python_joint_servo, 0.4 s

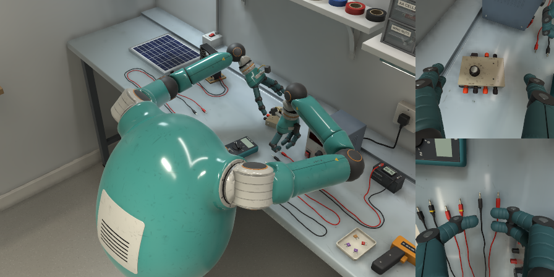R joints 84 39 -55 99 -97 100 -100, 454 -49 52, -6 7 -100, 99 -12 -7, 17, tips 0 -18 130, 12 16 131, -12 16 131. L joints 67 43 -24 75 -90 79 -139, 614 121 88, 16 -69 -70, -98 -20 -2, 126, tips 0 75 145, 12 -74 147, -12 -74 147. Torso joints 452. Base. Camera -608 -735 1147, 54 54 -65, 70 -72 -1
right.servo_j([1.464, 0.685, -0.954, 1.726, -1.698, 1.739, -1.737])
right.gripper.move(0.017)
right.move_thumb(0.000, -0.018, 0.130)
right.move_index(0.012, 0.016, 0.131)
right.move_middle(-0.012, 0.016, 0.131)
left.servo_j([1.172, 0.752, -0.424, 1.304, -1.573, 1.378, -2.433])
left.gripper.move(0.126)
left.move_thumb(0.000, 0.075, 0.145)
left.move_index(0.012, -0.074, 0.147)
left.move_middle(-0.012, -0.074, 0.147)
torso.move(0.452)
base.move(0.000, 0.000, 0.000)

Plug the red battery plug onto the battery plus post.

right.servo_j([1.477, 0.612, -1.023, 1.546, -1.745, 1.723, -1.849])
right.gripper.move(0.018)
right.move_index(0.012, 0.017, 0.131)
right.move_middle(-0.012, 0.017, 0.131)
left.servo_j([1.192, 0.720, -0.468, 1.213, -1.600, 1.374, -2.485])
